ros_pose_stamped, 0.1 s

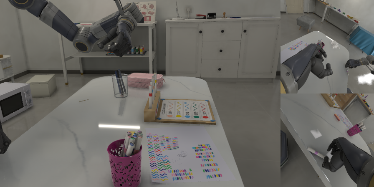R 378 -179 31, 0 0 -100, 67 75 0, 12, tips 17 28 106, 18 66 108, 6 44 74, -10 40 66, -21 39 59. L 529 152 287, -40 -74 -54, -90 43 8, 14, tips 17 -27 107, 17 -67 108, 7 -43 74, -10 -40 66, -22 -39 59. Base. Camera 1043 -444 404, -50 80 -33, 85 52 -3
right_pose: {position: {x: 0.3781, y: -0.1789, z: 0.0306}, orientation: {x: -0.356, y: -0.934, z: 0.000, w: 0.000}}
right_gripper: {position: 0.0116}
right_thumb: {thumb_x: 0.0171, thumb_y: 0.0282, thumb_z: 0.1061}
right_index: {index_x: 0.0176, index_y: 0.0655, index_z: 0.1078}
right_middle: {middle_x: 0.0059, middle_y: 0.0440, middle_z: 0.0743}
right_ring: {ring_x: -0.0098, ring_y: 0.0400, ring_z: 0.0657}
right_little: {little_x: -0.0209, little_y: 0.0387, little_z: 0.0595}
left_pose: {position: {x: 0.5287, y: 0.1522, z: 0.2874}, orientation: {x: 0.485, y: -0.730, z: 0.226, w: 0.425}}
left_gripper: {position: 0.0136}
left_thumb: {thumb_x: 0.0172, thumb_y: -0.0266, thumb_z: 0.1066}
left_index: {index_x: 0.0172, index_y: -0.0671, index_z: 0.1082}
left_middle: {middle_x: 0.0066, middle_y: -0.0433, middle_z: 0.0736}
left_ring: {ring_x: -0.0097, ring_y: -0.0404, ring_z: 0.0660}
left_little: {little_x: -0.0216, little_y: -0.0390, little_z: 0.0592}
base: {forward: 0.0000, left: 0.0000, turn_left: 0.000}

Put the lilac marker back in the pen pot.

right_pose: {position: {x: 0.3782, y: -0.1806, z: 0.0251}, orientation: {x: -0.356, y: -0.934, z: 0.000, w: 0.001}}
right_gripper: {position: 0.0121}
right_thumb: {thumb_x: 0.0171, thumb_y: 0.0281, thumb_z: 0.1061}
right_index: {index_x: 0.0175, index_y: 0.0651, index_z: 0.1077}
right_middle: {middle_x: 0.0059, middle_y: 0.0441, middle_z: 0.0745}
right_ring: {ring_x: -0.0099, ring_y: 0.0400, ring_z: 0.0654}
right_little: {little_x: -0.0214, little_y: 0.0384, little_z: 0.0596}
left_pose: {position: {x: 0.5286, y: 0.1523, z: 0.2874}, orientation: {x: 0.485, y: -0.730, z: 0.226, w: 0.425}}
left_gripper: {position: 0.0139}
left_thumb: {thumb_x: 0.0169, thumb_y: -0.0262, thumb_z: 0.1074}
left_index: {index_x: 0.0168, index_y: -0.0674, index_z: 0.1081}
left_middle: {middle_x: 0.0067, middle_y: -0.0438, middle_z: 0.0730}
left_ring: {ring_x: -0.0097, ring_y: -0.0405, ring_z: 0.0661}
left_little: {little_x: -0.0212, little_y: -0.0395, little_z: 0.0588}
base: {forward: 0.0001, left: 0.0000, turn_left: 0.000}
